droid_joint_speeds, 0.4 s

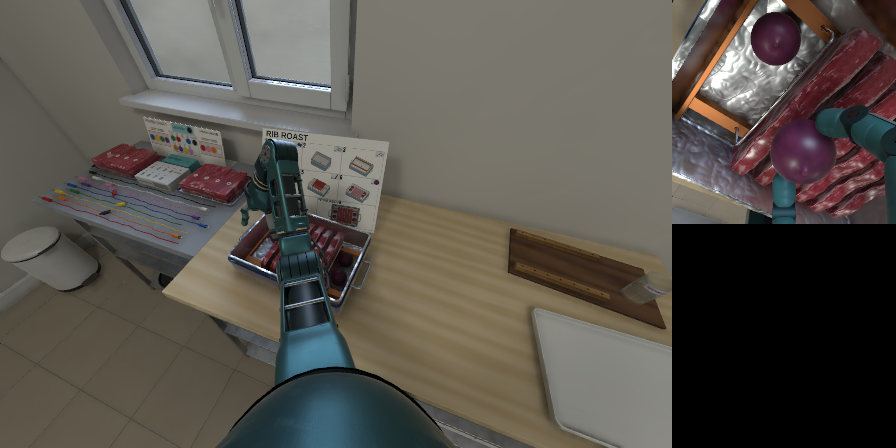R joints -14 54 75 35 -111 137, 583 177 114, -9 -7 -99, -23 -97 9, 96, tips 0 -98 143, 30 17 152, -32 18 152. Torso joints 545. Base. Head 0 47. Camera 110 0 639, 68 0 -73, 0 -100 0

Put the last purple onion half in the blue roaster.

[-0.27, 0.19, -0.47, -0.05, 0.16, -0.16, 0.45, 0.000, 0.000, 0.000, 0.000, 0.000, 0.000, 0.000, 0.000, 0.000, 0.000, 0.000, 0.000, 0.000, 0.00, 0.00]
